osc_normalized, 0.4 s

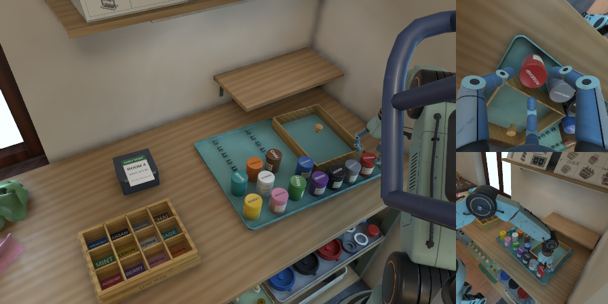R 338 -505 101, 0 0 -100, 12 99 0, 65, tips 0 -40 147, 35 20 147, -35 20 147. Base. Camera 15 490 974, 50 -50 -71, -66 -75 5

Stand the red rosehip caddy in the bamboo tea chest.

[-0.004, -0.009, -0.029, 0.000, 0.000, 0.000, 0.10, 0.000, 0.000, 0.000, 0.000, 0.000, 0.000, 0.000, 0.000, 0.000, 0.000, 0.000, 0.000]
